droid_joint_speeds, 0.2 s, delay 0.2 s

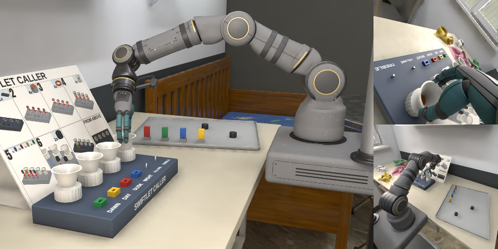R joints -10 54 4 58 35 74 -105, 538 210 106, 0 0 -100, -27 96 0, 52, tips 13 7 105, 20 71 106, 6 72 105. Torso joints 532. Base. Camera 68 1139 395, 30 -92 -24, -95 -31 1

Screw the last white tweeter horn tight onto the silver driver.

[-0.45, -0.58, -0.29, 0.96, 0.27, -1.44, 1.37, 0.55, 0.000, 0.000, 0.000, 0.000, 0.000, 0.000, 0.000, 0.000, 0.000, 0.000, 0.000, 0.000, 0.00]
